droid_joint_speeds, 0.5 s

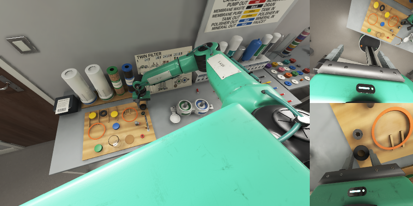R joints 75 29 -112 85 -92 62 -101, 554 -144 38, -16 5 -99, 37 93 -1, 48. L joints -10 129 33 123 132 -84 46, 404 299 548, 0 0 -100, 0 -100 0, 110. Torso joints 832. Base. Head -25 57. Camera 120 -29 750, 49 -24 -84, -43 -90 0

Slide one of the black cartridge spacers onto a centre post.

[0.20, 0.59, -0.11, 0.55, -0.05, 0.02, -0.06, 0.65, 0.00, 0.00, 0.00, -0.01, 0.00, 0.00, 0.00, 0.00, -0.001, 0.000, 0.000, 0.000, 0.00, 0.00]
